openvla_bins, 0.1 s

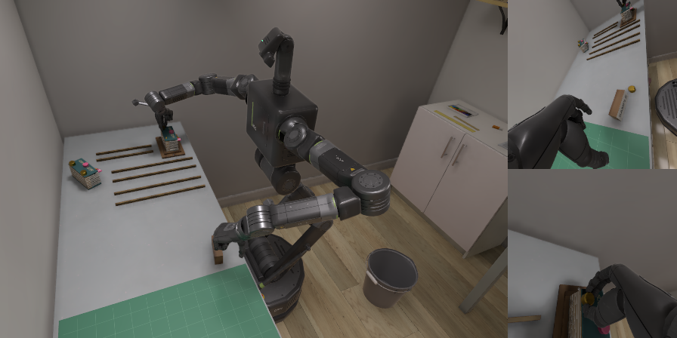R -475 -223 1717, -6 79 61, 9 -60 80, 19, tips 15 29 124, 23 63 125, 7 62 125, -10 43 56, -22 41 51. L -81 254 1054, -6 80 60, 89 32 -33, 52, tips 15 -1 124, 15 -93 125, 6 -44 74, -9 -40 66, -21 -39 60. Base. Camera 1811, 6 -79 -61

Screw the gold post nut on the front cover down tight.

128 128 128 128 128 128 47 128 126 128 128 130 128 128 130 128 128 128 128 128 128 128 128 128 128 128 128 128 139 128 128 128 128 128 128 128 128 128 128 128 128 128 128 128 128 128 128
